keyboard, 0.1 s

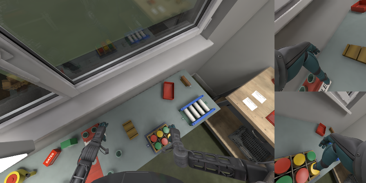R 239 798 -25, 1 100 -1, 25 1 97, 69, tips 14 5 125, 24 89 126, 7 89 125, -10 41 65. L -241 821 -14, 0 100 0, 0 0 -100, 96, tips 15 12 123, 21 -106 124, 4 -106 125, -13 -107 122. Base. Head 0 69. Camera 1774, 0 93 36, 100 0 0

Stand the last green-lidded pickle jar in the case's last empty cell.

R> a1 r7 s5 x1
